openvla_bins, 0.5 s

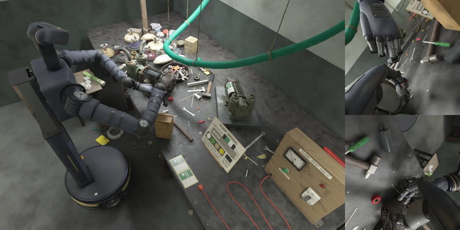R -67 -150 1537, 45 -20 87, -81 30 50, 28, tips 15 25 125, 24 68 125, 6 68 125, -10 40 66, -22 39 59. L -150 -133 1619, 36 47 81, -93 9 36, 13, tips 17 -33 124, 25 -60 125, 6 -62 125, -10 -43 56, -22 -41 51. Base. Camera 1932, 0 -68 -73

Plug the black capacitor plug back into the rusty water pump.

107 146 124 113 156 64 74 128 128 128 128 128 128 128 128 128 128 128 128 128 128 128 133 139 126 78 116 129 0 127 128 128 128 127 128 128 128 128 128 128 128 128 128 128 128 128 128
